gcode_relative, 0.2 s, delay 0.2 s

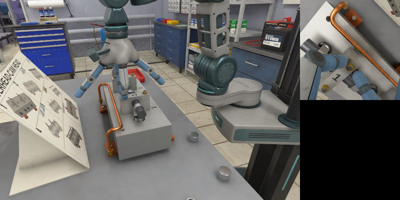R 512 239 175, 0 0 -100, 38 -92 0, 20, tips 0 -19 157, 124 0 138, 0 20 157, -124 0 138. Base. Camera 386 738 413, 8 -88 -47, -100 -8 -3

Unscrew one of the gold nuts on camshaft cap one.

G91 G1 X0.0 Y0.0 Z0.0 A0.0 B0.0 C0.0 S12.2
M100 (thumb) 0.0 4.1 0.0
M100 (middle) 0.0 -4.1 -0.4
